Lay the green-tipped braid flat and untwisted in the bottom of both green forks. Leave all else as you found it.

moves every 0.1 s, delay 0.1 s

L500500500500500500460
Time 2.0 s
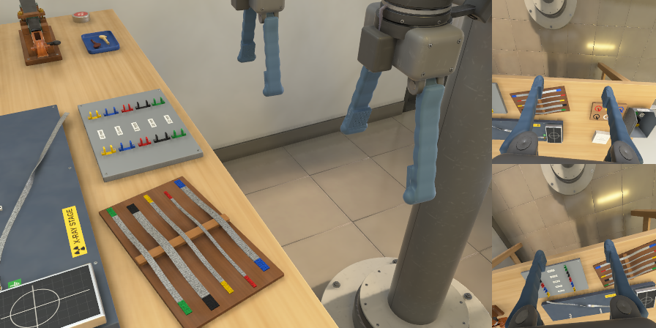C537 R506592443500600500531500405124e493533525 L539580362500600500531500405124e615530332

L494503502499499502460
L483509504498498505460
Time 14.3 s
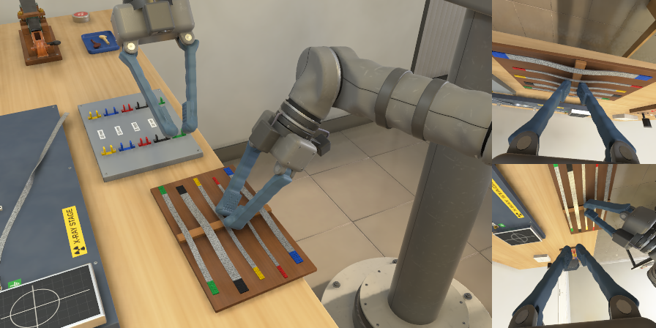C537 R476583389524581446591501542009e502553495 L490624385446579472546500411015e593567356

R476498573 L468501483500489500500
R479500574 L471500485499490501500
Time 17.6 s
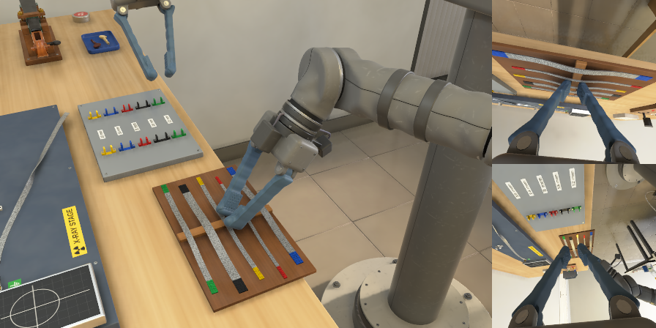C537 R464592440525581447591500542016e501560535 L493624386444579474542500409015e597568354

R520516433e504513449
R520516433 L501501501500500500500
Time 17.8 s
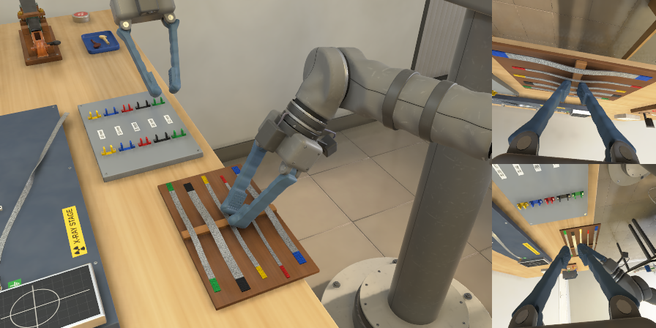C537 R467595429525581447591500542016e501561527 L494624387444579475541500409015e598568353

R520516433
R519517434
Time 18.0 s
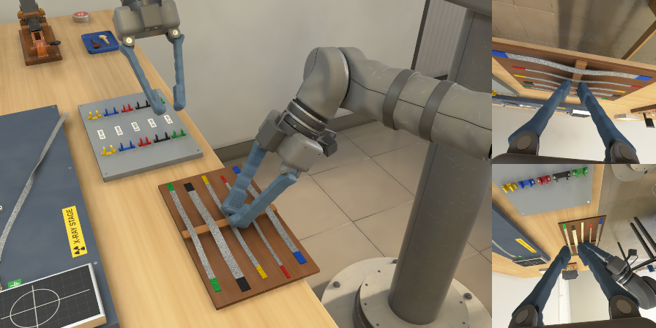C537 R470597419525581447591500542016e502563519 L494624387444579475541500409015e598568353

R519518434
R519520435
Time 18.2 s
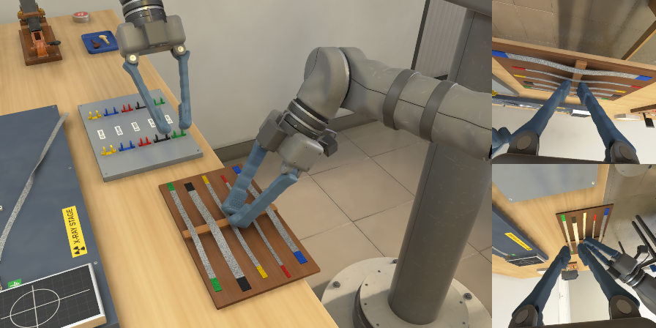C537 R473600408525581447591499542016e503564510 L494624387444579475541500409015e598568353

R518522438
R517525442
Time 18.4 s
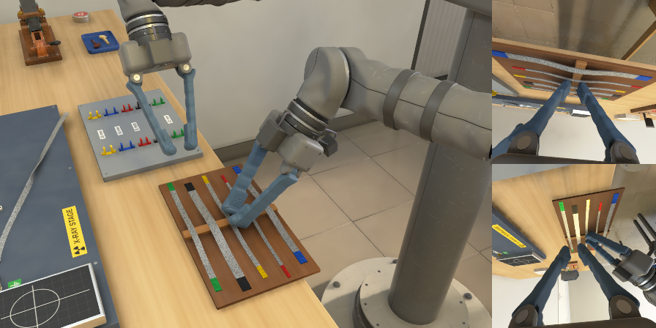C537 R476603398525581447591499542016e505564501 L494624387444579475541500409015e598568353

R515527447
R514528454499500501500
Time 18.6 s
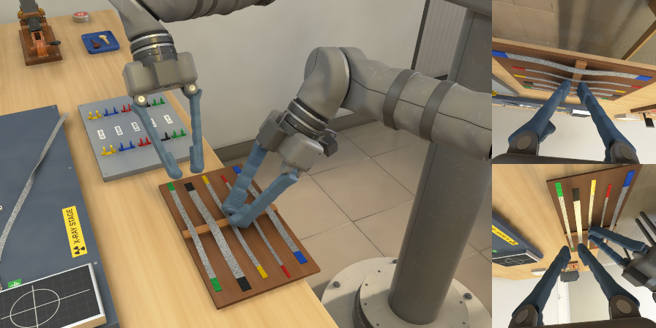C537 R479607388525581447591499542016e507564492 L494624387444579475541500409015e598568353

R511525463
R508521473
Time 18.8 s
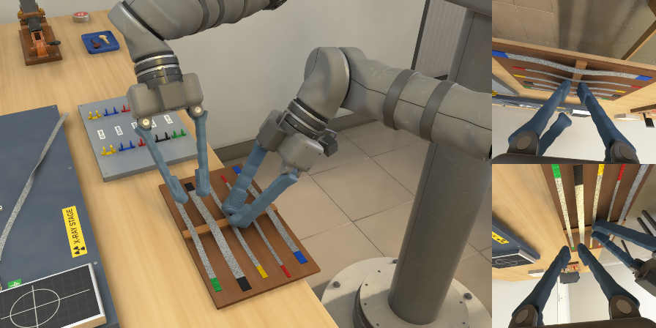C537 R481611380525581447591499542016e510564484 L494624387444579475541500409015e598568353

R504514483
hold
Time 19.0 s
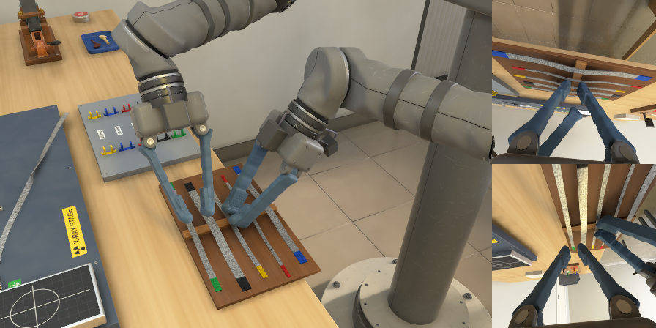C537 R483615375525581447590500543016e513563479 L494624387444579475541500409015e598568353

hold
hold
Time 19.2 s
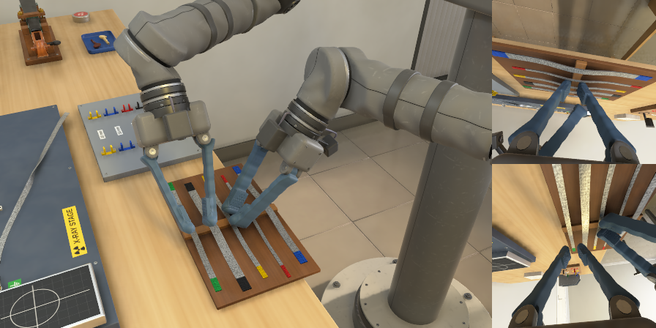C537 R483616373525581447591500542016e514563477 L494624387444579475541500409015e598568353

hold
hold
R499505501500501500500
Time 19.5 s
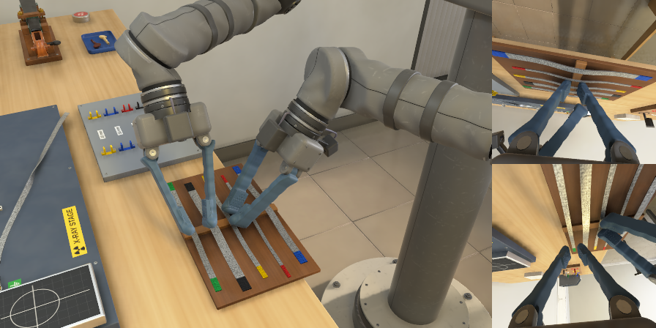C537 R483617373525581446591500542016e514563477 L494624387444579475541500409015e598568353

R499511501
R498517501500502500500
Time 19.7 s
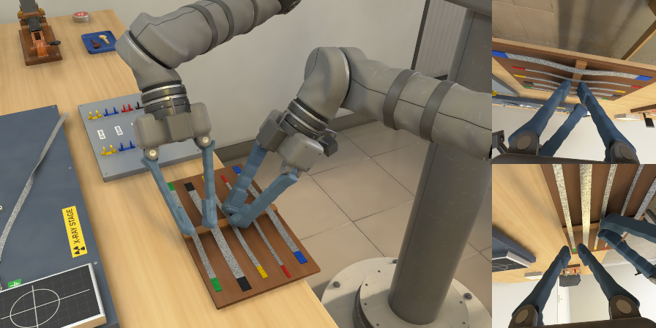C537 R483617373524581446591500542016e514563477 L494624387444579475541500409015e598568353

R499520500500503500500
R499518500
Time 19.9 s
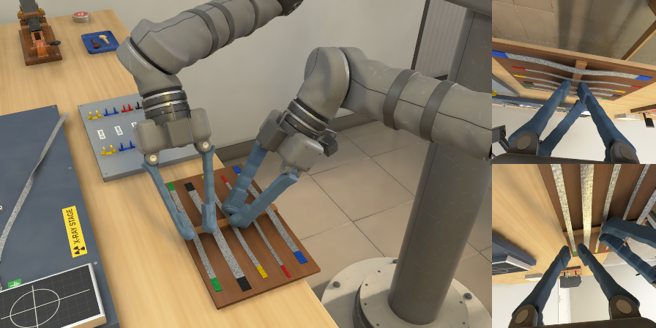C537 R483620373524581446591500541016e515564477 L494624387444579475541500409015e598568353

R499515500500503500500
R499509500
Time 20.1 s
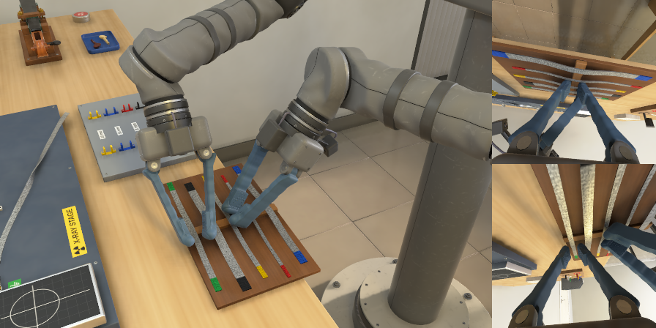C537 R483623373523581446592500540016e515565477 L494624387444579475541500409015e598568353

hold
hold
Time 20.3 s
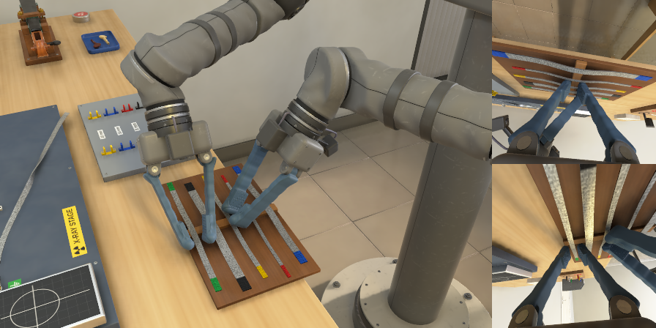C537 R482624373523581445592500538016e516565477 L494624387444579475541500409015e598568353

hold
R500502500500500500493
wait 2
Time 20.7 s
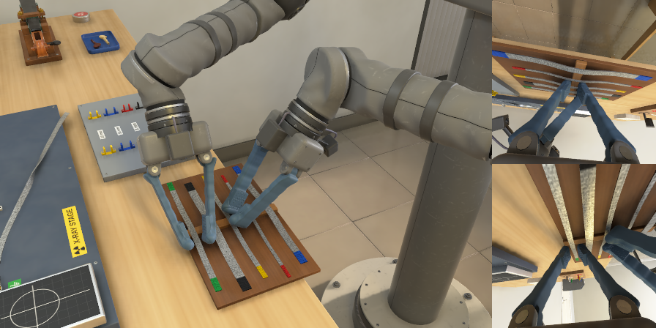C537 R482624373522581445592500538016e516566477 L494624387444579475541500409015e598568353

hold
hold
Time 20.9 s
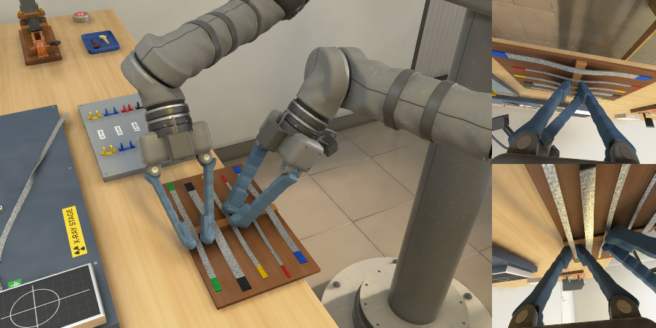C537 R482624373523581445592500538009e516566477 L494624387444579475541500409015e598568353

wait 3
R500498500
R500495500
R500489500
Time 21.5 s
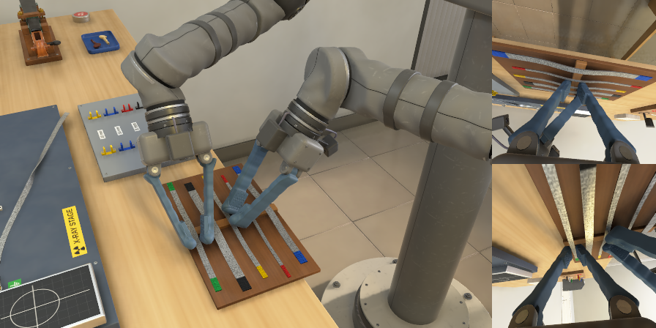C537 R482624373522581445592500538009e516566477 L494624387444579475541500409015e598568353

R500484500
R500479500
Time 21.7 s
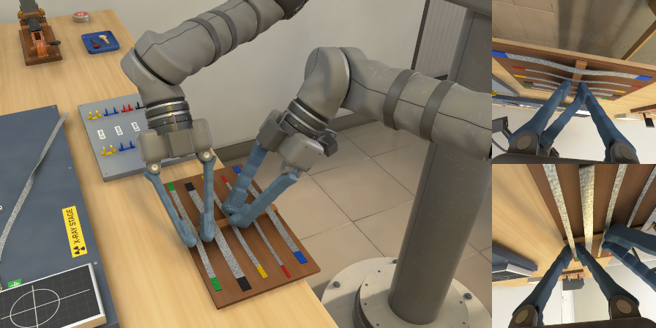C537 R482623373522581445592500538009e516566477 L494624387444579475541500409015e598568353

R499477500
R499477500
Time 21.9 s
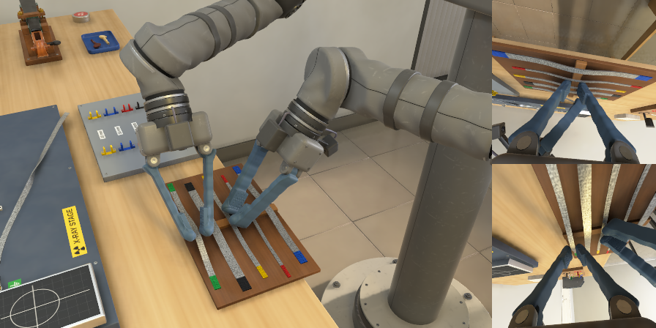C537 R482619373522581445592500538009e515565478 L494624387444579475541500409015e598568353

R500481500
R501488500
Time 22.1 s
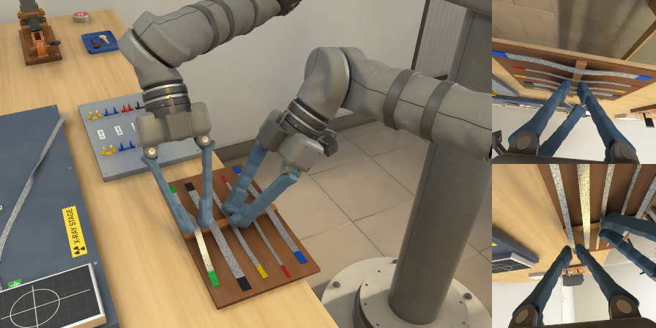C537 R482616373522581445592500538009e514564478 L494624387444579475541500409015e598568353

hold
R500498500
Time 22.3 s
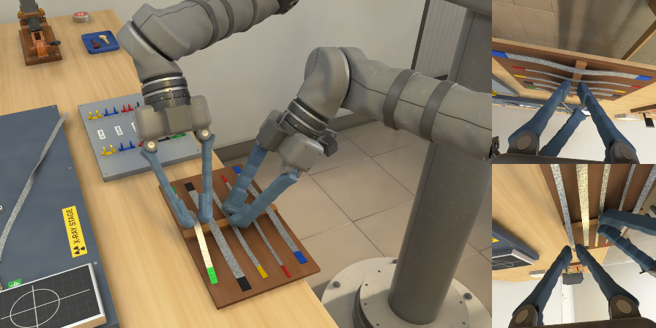C537 R482614373522581445592500538009e513563479 L494624387444579475541500409015e598568353

hold
hold
hold
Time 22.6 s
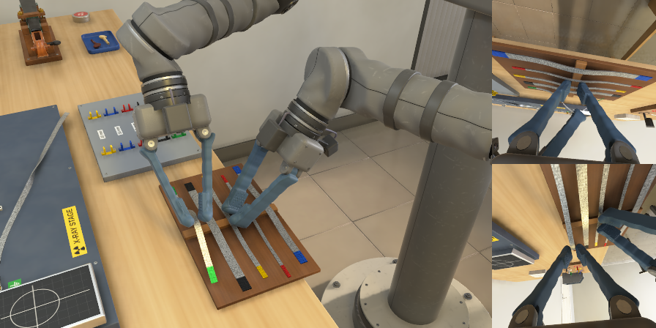C537 R482613373522581445592500538009e513563479 L494624387444579475541500409015e598568353

R500492501
R499484503
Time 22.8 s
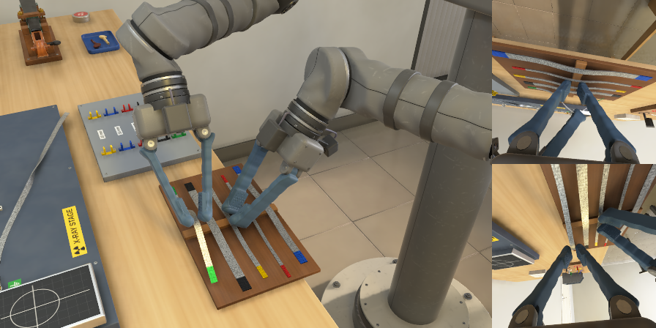C537 R482613373522581445592500538009e513563479 L494624387444579475541500409015e598568353

R498470505
R496460507
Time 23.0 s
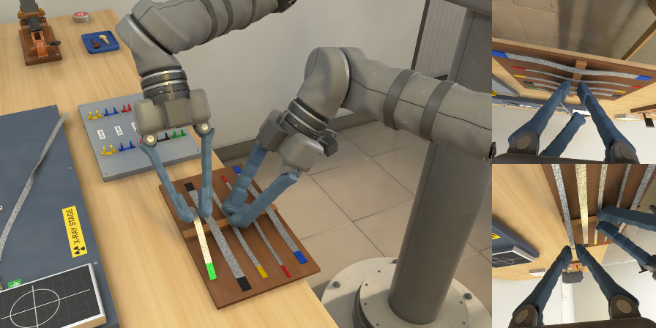C537 R482611373522581445592500538009e513563479 L494624387444579475541500409015e598568353

R495450510
R494445514
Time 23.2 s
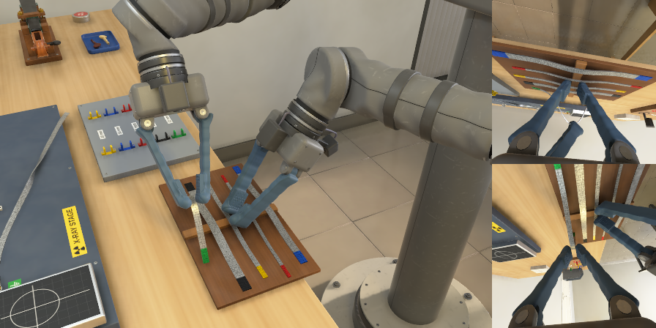C537 R482604375522581445592500538009e511562481 L494624387444579475541500409015e598568353

R490446524
R486450535 L499501500
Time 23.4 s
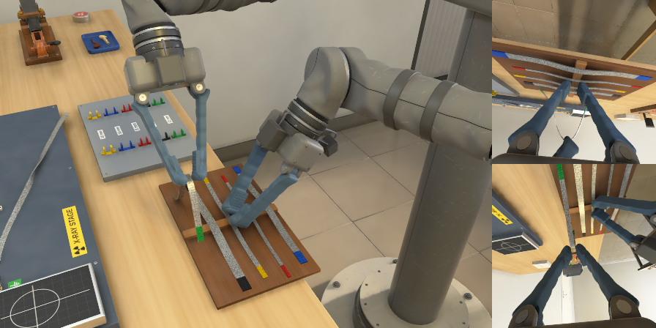C537 R481596377522581445593501538009e509559483 L494624387444579475541500409015e598568353

R480463548 L496501498500499500500
R476476558 L492501496500497500500
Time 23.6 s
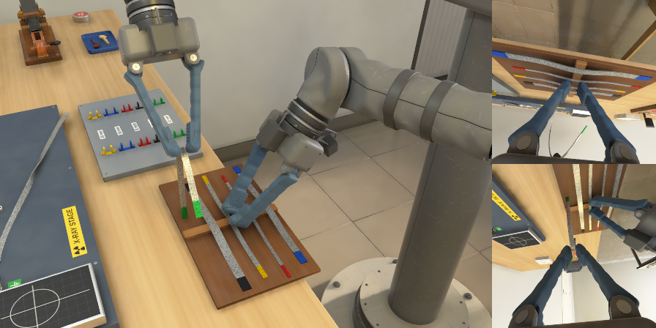C537 R478588382522581445593501538009e506556486 L494624387444579475541500409015e598568353

R475489565 L484501492500495500500e487496508
R475496569 L478501489500492500500
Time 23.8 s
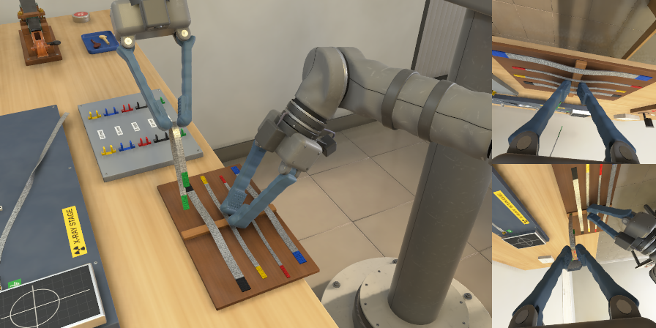C537 R475584392522581445593501538009e503556493 L493624386444579474542500409015e597568354

R478500571501499499500 L472501486500491500500
R480501572501498499500 L469501484500489500500
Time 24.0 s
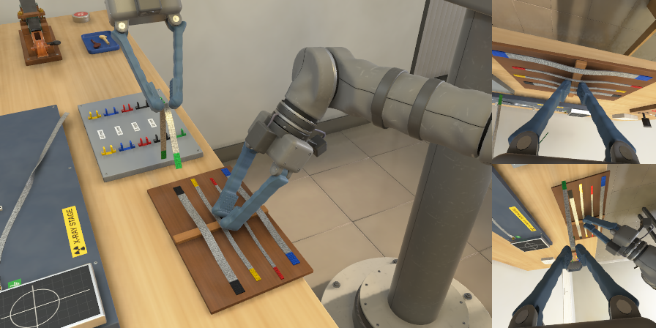C537 R471583402522581445593501538009e501556502 L490624385445579472546500411015e595567355

R482501573 L469501484500489500500
R484501573 L472500485500490501500
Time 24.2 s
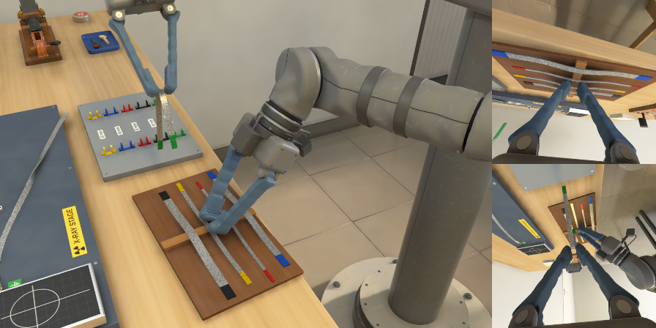C537 R468583414522581446592501538009e500557511 L485624382448579469551500414015e591567358

R485501573 L477500488499492501500
R485500573500498499500 L482500491499494501500
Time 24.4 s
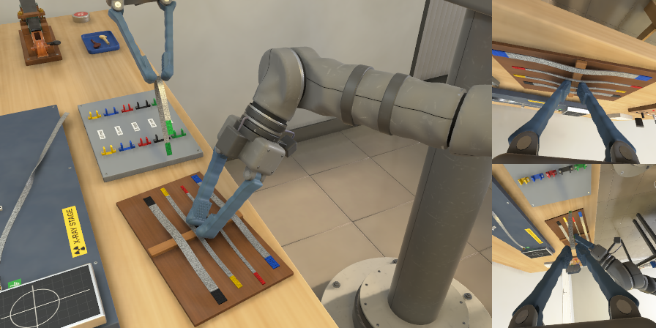C537 R465583425522581446592501539009e499558520 L481624380449579466555500417015e588566361

R485500573 L488500494
R485500573 L494500497500498500500
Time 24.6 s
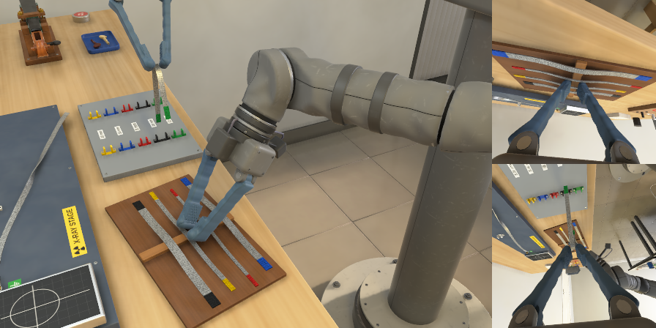C537 R463583437523581446592500540009e500558530 L478624379450579464558500419015e585566364

R484500572 L498500499500499500500
R483500571501499500500
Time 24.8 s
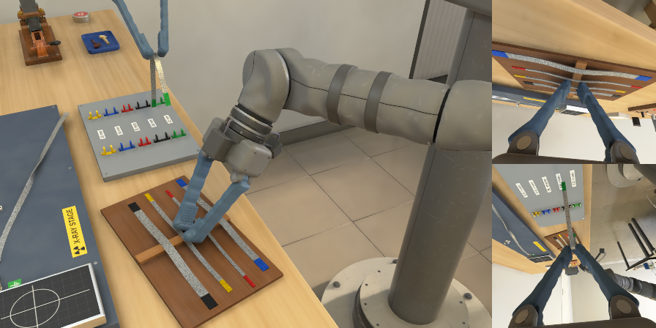C537 R460583448524581446592500540009e501557538 L477624378450579464559500419015e584566365

R483500566
R484500560501499500500
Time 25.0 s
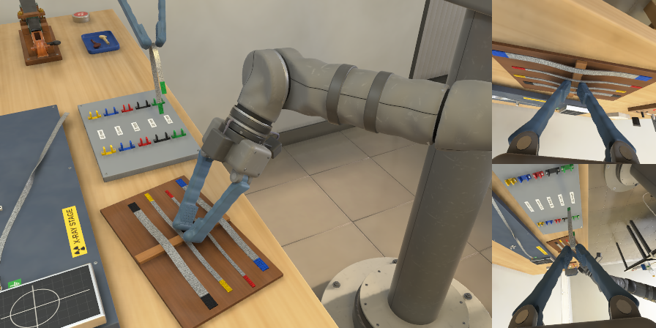C537 R458583460524581446591500540009e502556546 L477624378450579464559500419015e584566365

R485501551
R486500542500499500500
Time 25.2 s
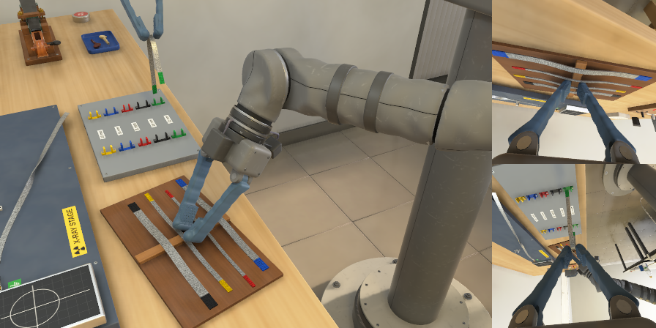C537 R455583469524581446591500541009e503554552 L477624378450579464559500419015e584566365

R489500532
R492500524
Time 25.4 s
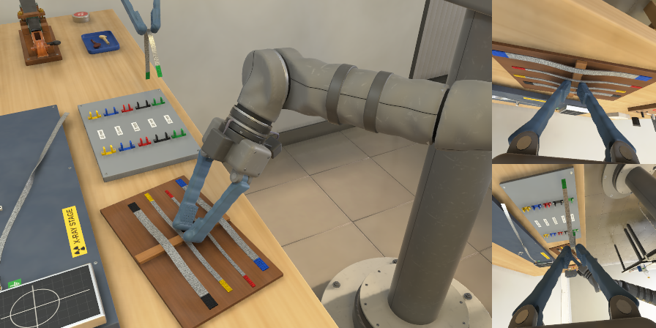C537 R453583476524581446591500541009e504553555 L477624378450579464559500419015e584566365

R495500515
hold
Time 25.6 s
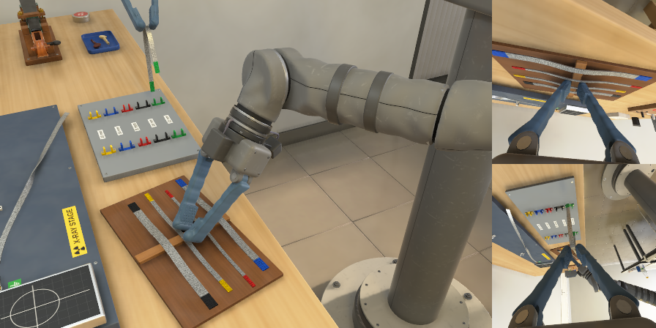C537 R452583480524581446591500541009e505552557 L477624378450579464559500419015e584566365

hold
hold
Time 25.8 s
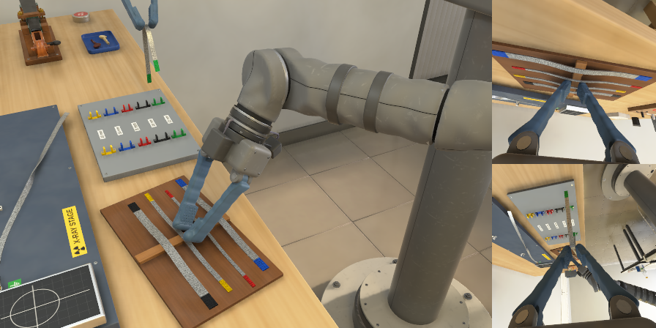C537 R451583481524581446591500541009e505551557 L477624378450579464559500419015e584566365

hold
hold
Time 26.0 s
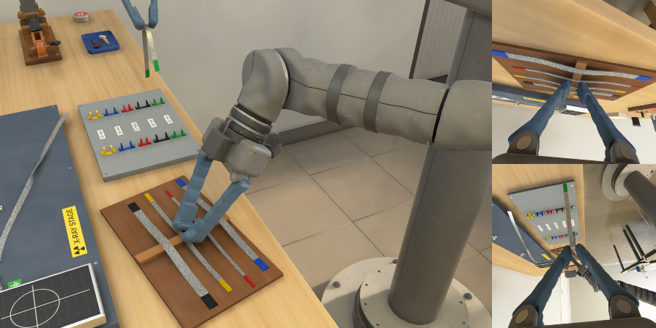C537 R451583481524581446591500541009e505551557 L477624378450579464559500419015e584566365

hold
hold
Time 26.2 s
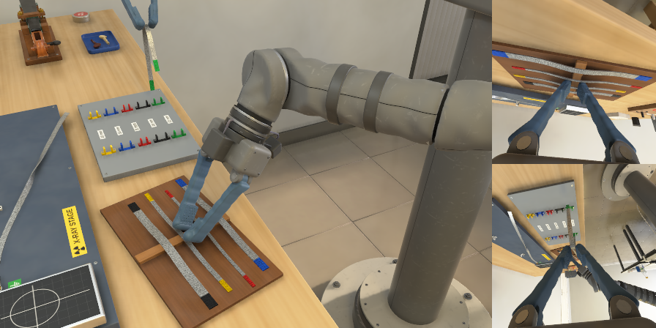C537 R451583481524581446591500541009e505551557 L477624378450579464559500419015e584566365

hold
hold
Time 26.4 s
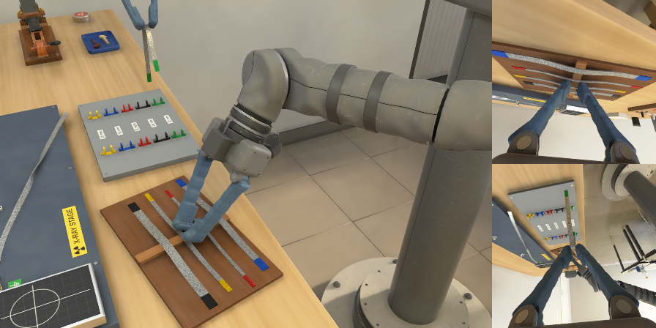C537 R451583481524581446591500541009e505551557 L477624378450579464559500419015e584566365

hold
hold
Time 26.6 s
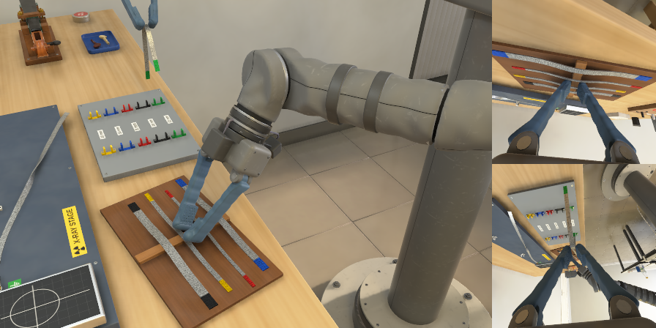C537 R451583481524581446591500541009e505551557 L477624378450579464559500419015e584566365

hold
hold
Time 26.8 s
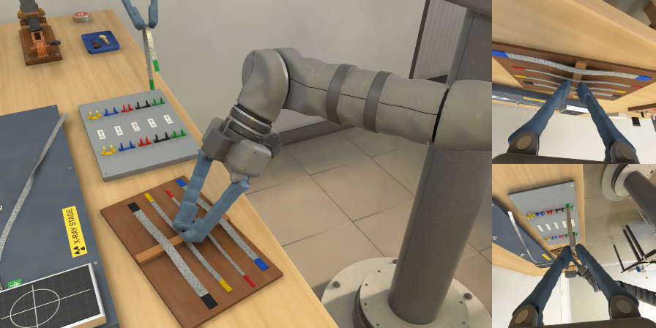C537 R451583481524581446591500541009e505551557 L477624378450579464559500419015e584566365

hold
hold
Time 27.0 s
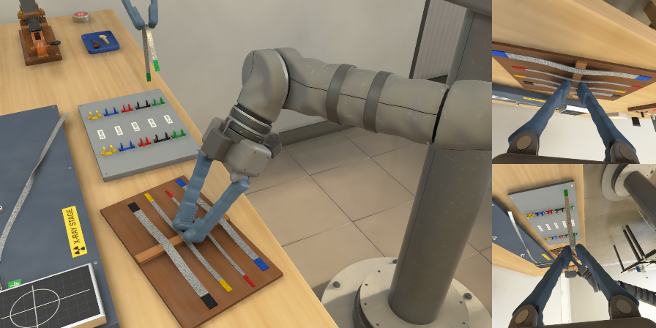C537 R451583481524581446591500541009e505551557 L477624378450579464559500419015e584566365

hold
hold
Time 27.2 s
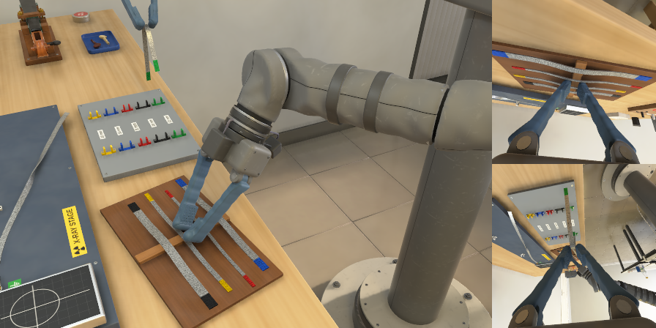C537 R451583481524581446591500541009e505551557 L477624378450579464559500419015e584566365

hold
hold
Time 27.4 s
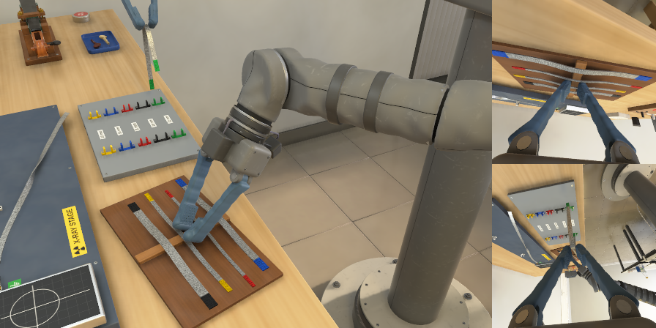C537 R451583481524581446591500541009e505551557 L477624378450579464559500419015e584566365

hold
hold
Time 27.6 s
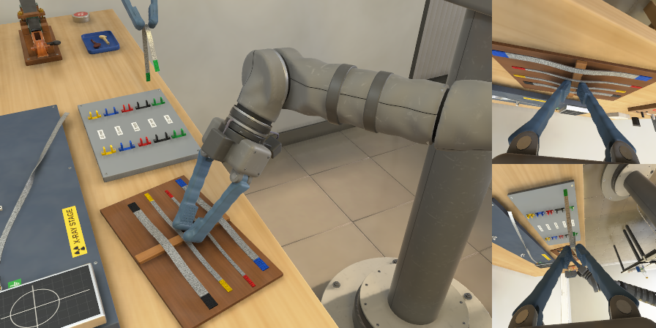C537 R451583481524581446591500541009e505551557 L477624378450579464559500419015e584566365

hold
hold
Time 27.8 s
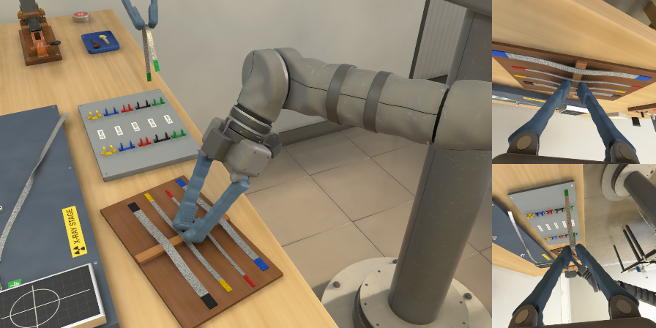C537 R451583481524581446591500541009e505551557 L477624378450579464559500419015e584566365

hold
hold
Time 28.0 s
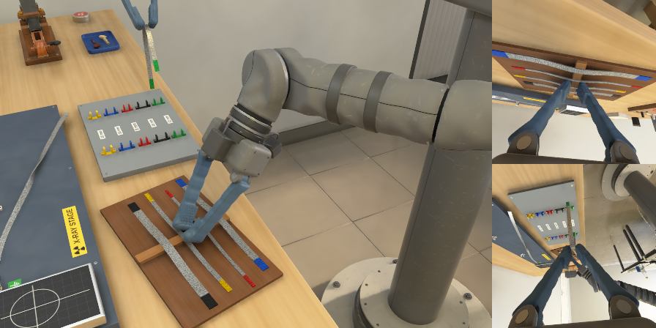C537 R451583481524581446591500541009e505551557 L477624378450579464559500419015e584566365

hold
hold
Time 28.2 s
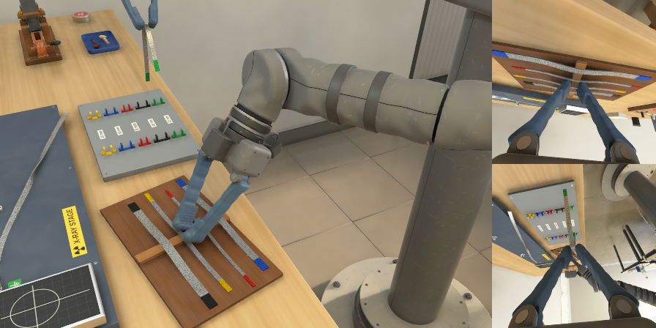C537 R451583481524581446591500541009e505551557 L477624378450579464559500419015e584566365

hold
hold
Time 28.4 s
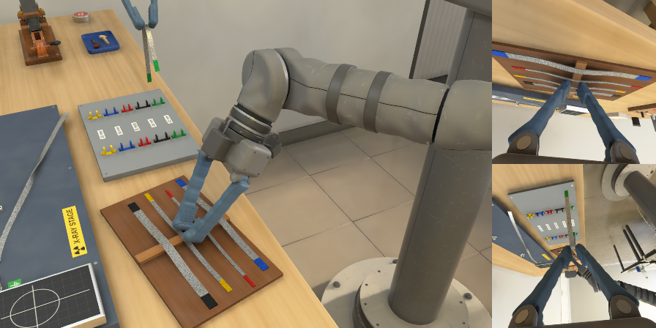C537 R451583481524581446591500541009e505551557 L477624378450579464559500419015e584566365

hold
hold
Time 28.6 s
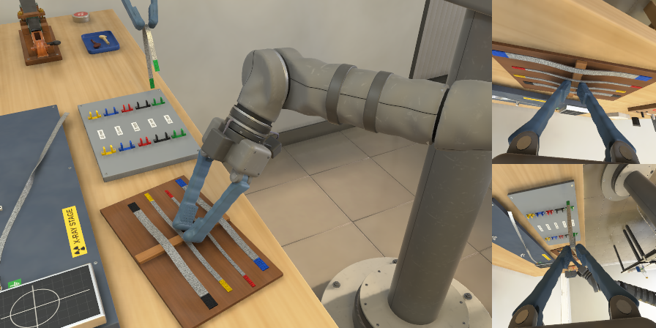C537 R451583481524581446591500541009e505551557 L477624378450579464559500419015e584566365

hold
hold
